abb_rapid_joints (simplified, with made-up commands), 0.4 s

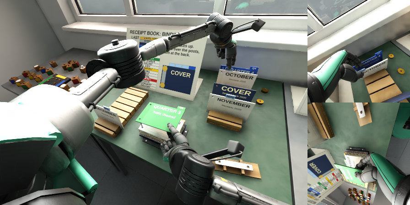R joints 67 11 -91 119 15 -72 -128, 370 210 856, 58 81 -7, 4 -12 -99, 0, tips 15 40 124, 23 53 125, 6 52 125, -10 43 56, -22 42 51. L joints 94 25 -80 51 67 -54 43, 763 158 895, 4 -23 -97, -99 -15 -1, 14, tips 15 -32 125, 24 -62 126, 7 -61 126, -10 -40 66, -21 -39 59. Torso joints 190. Base. Head 38 36. Camera 152 54 1239, 52 50 -70, 60 -79 -12
T_ROB_R: MoveAbsJ [66.6,11.0,-91.4,119.2,14.9,-71.8,-127.7], v10, fine, tool0;
T_ROB_R: g_MoveTo 0.0;
T_ROB_R: Set_thumb [14.9,40.0,123.8];
T_ROB_R: Set_index [22.8,53.1,125.2];
T_ROB_R: Set_middle [5.9,52.2,124.9];
T_ROB_R: Set_ring [-10.1,42.9,55.8];
T_ROB_R: Set_little [-22.0,41.8,50.9];
T_ROB_L: MoveAbsJ [94.4,24.9,-80.3,51.5,67.2,-54.2,43.4], v10, fine, tool0;
T_ROB_L: g_MoveTo 14.3;
T_ROB_L: Set_thumb [14.9,-32.2,124.6];
T_ROB_L: Set_index [23.9,-61.7,125.7];
T_ROB_L: Set_middle [6.8,-61.2,125.6];
T_ROB_L: Set_ring [-9.6,-40.2,65.7];
T_ROB_L: Set_little [-21.0,-38.9,59.4];
Set_torso [190.0];
Set_base [0.0,0.0,0.0];
Set_head [38.0,35.7];

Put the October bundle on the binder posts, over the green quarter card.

T_ROB_R: MoveAbsJ [66.1,10.4,-93.2,117.9,12.8,-72.5,-127.5], v40, fine, tool0;
T_ROB_R: g_MoveTo 0.1;
T_ROB_R: Set_thumb [17.2,61.0,114.8];
T_ROB_R: Set_index [20.9,43.0,121.1];
T_ROB_R: Set_middle [5.2,41.7,119.3];
T_ROB_R: Set_ring [-10.2,43.2,55.6];
T_ROB_R: Set_little [-21.3,41.0,50.8];
T_ROB_L: MoveAbsJ [92.6,23.6,-81.6,49.6,66.5,-51.5,44.4], v80, fine, tool0;
T_ROB_L: g_MoveTo 9.3;
T_ROB_L: Set_thumb [14.9,-36.2,124.6];
T_ROB_L: Set_index [23.9,-57.7,125.7];
T_ROB_L: Set_middle [5.8,-57.2,125.6];
T_ROB_L: Set_ring [-9.7,-40.3,65.4];
T_ROB_L: Set_little [-20.8,-39.5,58.7];
